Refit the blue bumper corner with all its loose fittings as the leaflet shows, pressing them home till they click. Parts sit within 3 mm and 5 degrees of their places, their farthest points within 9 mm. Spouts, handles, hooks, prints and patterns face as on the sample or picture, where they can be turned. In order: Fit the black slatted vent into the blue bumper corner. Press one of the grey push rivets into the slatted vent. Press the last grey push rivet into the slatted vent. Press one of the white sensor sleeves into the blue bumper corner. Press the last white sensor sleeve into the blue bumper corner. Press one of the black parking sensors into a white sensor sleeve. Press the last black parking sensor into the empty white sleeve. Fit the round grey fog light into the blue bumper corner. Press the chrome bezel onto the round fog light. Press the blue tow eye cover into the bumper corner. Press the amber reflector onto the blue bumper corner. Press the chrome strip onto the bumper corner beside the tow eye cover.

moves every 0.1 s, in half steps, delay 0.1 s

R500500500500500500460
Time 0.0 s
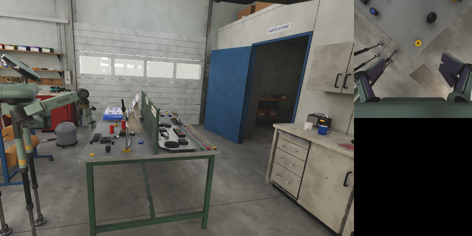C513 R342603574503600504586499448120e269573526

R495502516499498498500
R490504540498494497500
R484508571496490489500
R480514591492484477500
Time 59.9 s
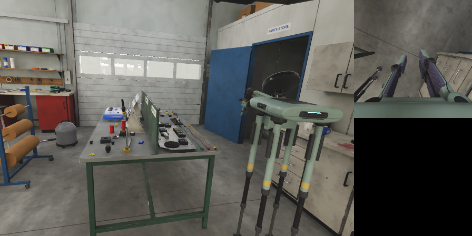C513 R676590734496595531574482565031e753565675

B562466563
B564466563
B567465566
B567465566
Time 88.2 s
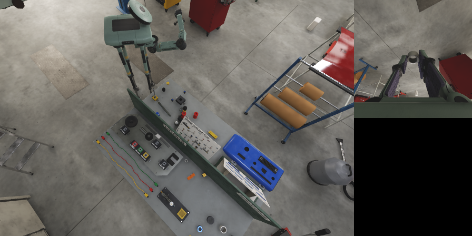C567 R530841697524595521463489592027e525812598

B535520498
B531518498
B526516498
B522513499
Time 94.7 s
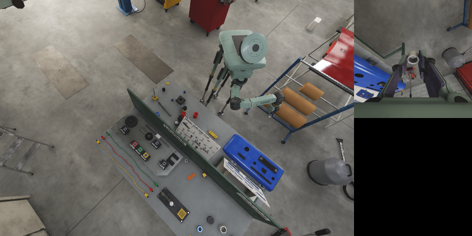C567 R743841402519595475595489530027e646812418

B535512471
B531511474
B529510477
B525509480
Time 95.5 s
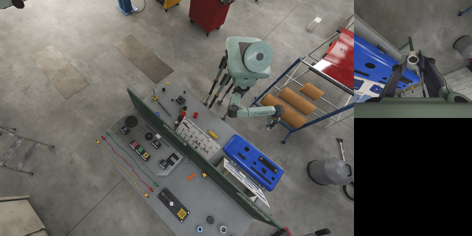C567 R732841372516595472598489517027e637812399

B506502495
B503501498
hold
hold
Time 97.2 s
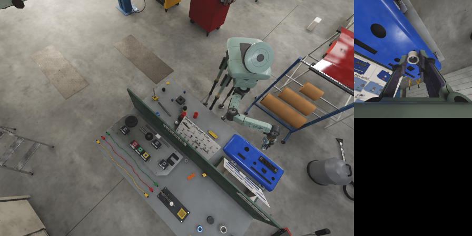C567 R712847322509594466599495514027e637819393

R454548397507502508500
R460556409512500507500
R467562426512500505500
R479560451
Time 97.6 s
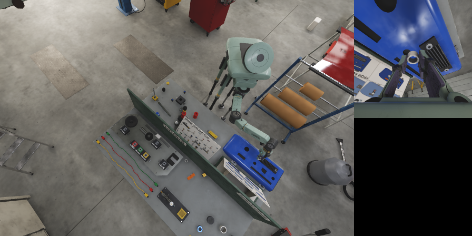C567 R703857301505596472599499513027e647823387

R490550473500502502500
R497528490
R500510498
hold
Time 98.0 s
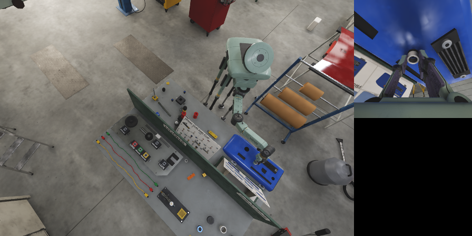C567 R699867294503597474599500512027e651828385

hold
hold
R500502500
R500504500
R500508500
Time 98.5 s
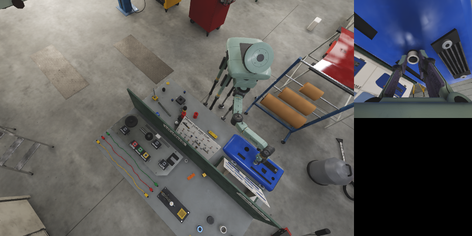C567 R700867294503597474599500512027e651828385

R500510500
R500512500
R500512500
R500512500
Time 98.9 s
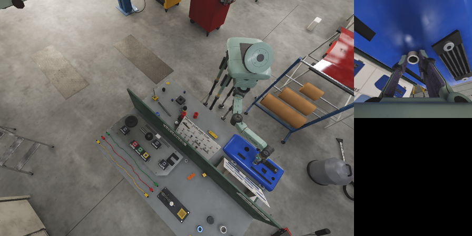C567 R700869294503597474599500512027e650829385

hold
hold
R500502500
hold
hold
hold
R500500500
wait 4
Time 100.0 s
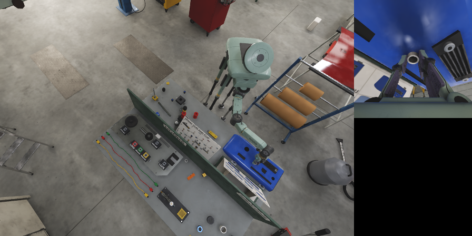C567 R699870294504596474599500512027e650829385

R500502500500500500513
R500504500
R500506500
R502506500502498502500
hold
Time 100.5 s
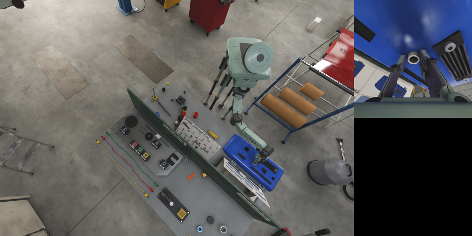C567 R699870294504596474599500512037e649829385

hold
hold
hold
R500500500504500500500
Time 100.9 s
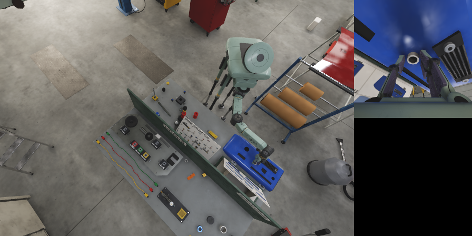C567 R700870294503597475599500513039e650829384

R500494498510500501500
R502490498518500503500
R502488496526500504500
R502490496528500504500
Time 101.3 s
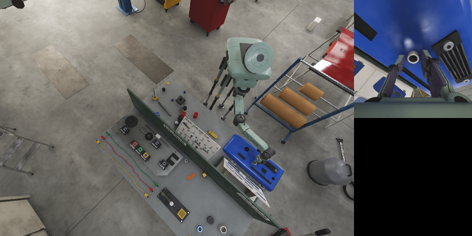C567 R699868294502599484599500513040e656828383

R502492496522500503500
R502494500514500503500
R500496504
R498498502502502502500
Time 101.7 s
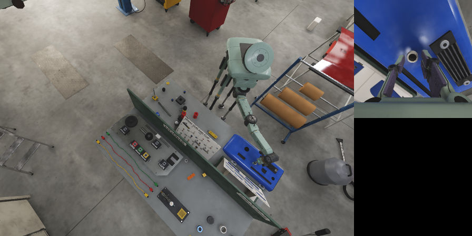C567 R700867294501600498599499513040e682826381

hold
hold
hold
R500502498500500500474
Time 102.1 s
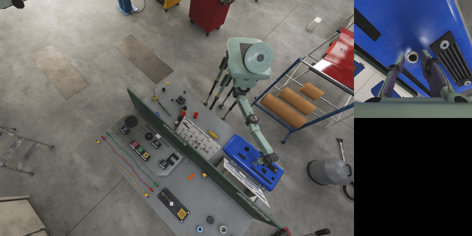C567 R700867294500600499599500512040e685826381

hold
hold
R498500502
hold
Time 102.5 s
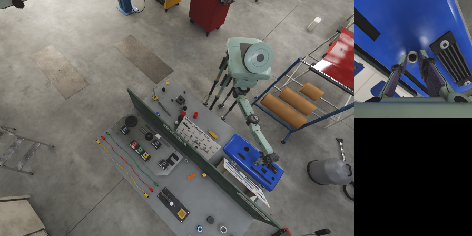C567 R700867294500600499599500512025e686826381

hold
R502500500
hold
R500502498
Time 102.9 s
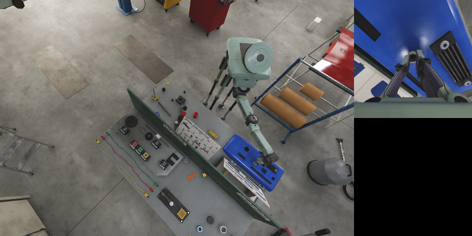C567 R700867294500600499599500512014e685826381

R500506500
R502510500
R498512500
R500514500
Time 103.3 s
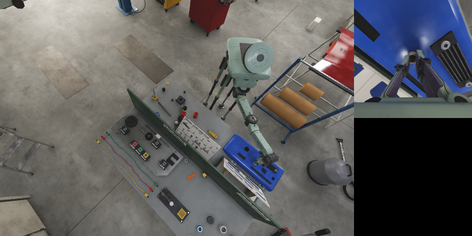C567 R700868294500600499599500512014e683827381

R500522500
R500526500
R500524498
R500526498
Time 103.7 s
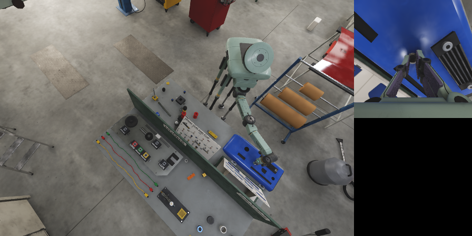C567 R700870294500600498599500512014e678828381

R500528498
R500524498
R500514498
R500502498
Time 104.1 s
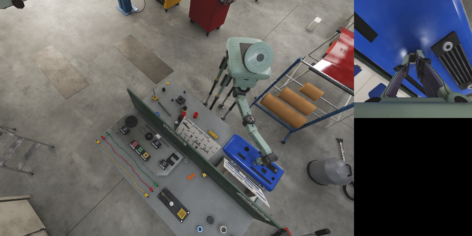C567 R700870294500600498599500512014e678828380

R500494500
R500488500
R498488500
R500494500
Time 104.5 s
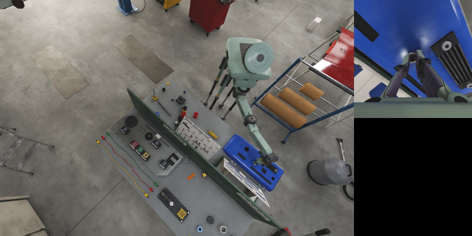C567 R700869294500600499599500512014e681827381

hold
hold
R501486510500500500523
R503474520498500500500
R500472530492498500500
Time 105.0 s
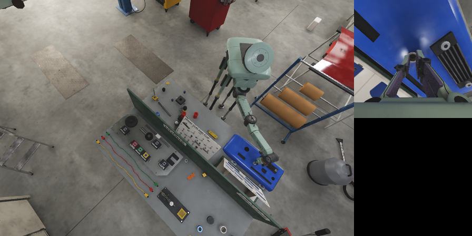C567 R700868294500600499599500512014e679826381

R500480536488498497500e385484517
R500484540486500497500e390482525
R502484540486500497500e412488525
R503480546480498495500
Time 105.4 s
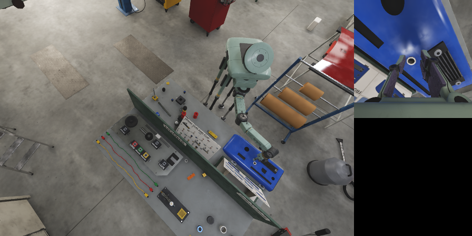C567 R700863301501600491599501513037e657823384

R502478558472498494500
R500472570466498494500
R503470586472498494500
R502468602482498495500
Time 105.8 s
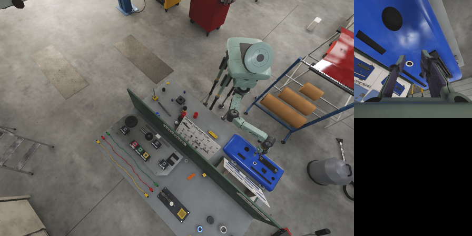C567 R701858313504596471599500514037e636820393

R501468614494496498500
R497470620502496500500
R495476620506496500500
R491482616508498500500
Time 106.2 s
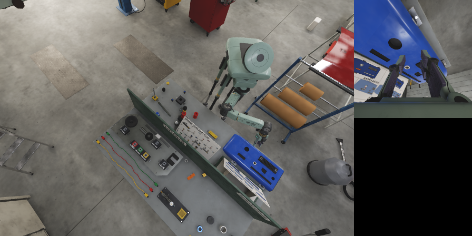C567 R701851337506593464599500516037e622816405

R487488605508498500500
R487494587506498500500
R490498558
R494500526
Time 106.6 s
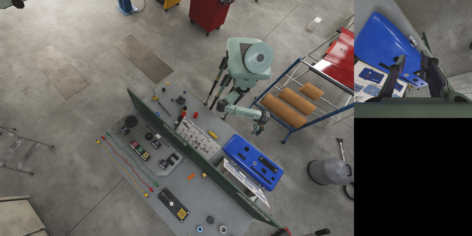C567 R699849359507594466598499518037e614814414

R500500504
hold
hold
hold
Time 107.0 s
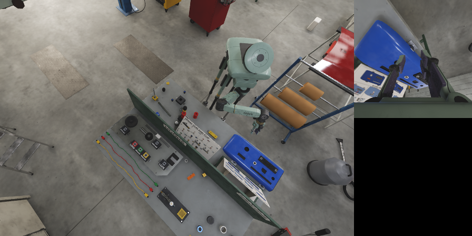C567 R698849362506594468598499518037e613814415

hold
B499498495
B498494488
B496489479
B494485471
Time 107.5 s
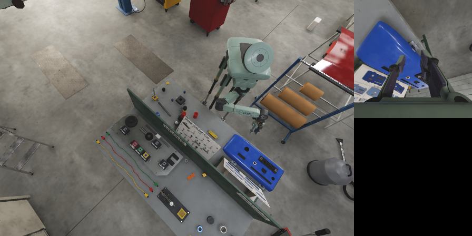C567 R695849362506594468599500516037e610813416

B492481464
B490478457
B489475449
B488472443
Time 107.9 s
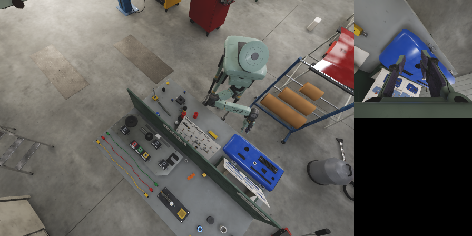C567 R670849365502594467600499506037e592814428

B486469438
B484466432
B483464428
B483462423
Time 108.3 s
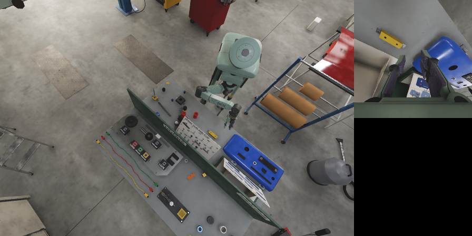C567 R629849376497594467599499488037e563814452

B483461422
B482460420
B480459418
B480459418
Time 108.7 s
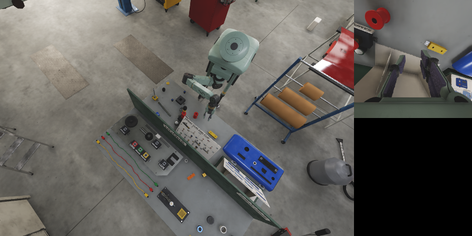C567 R580849401489595469594499465037e533814490

B481460418
B482461420
B482461421
B482462423
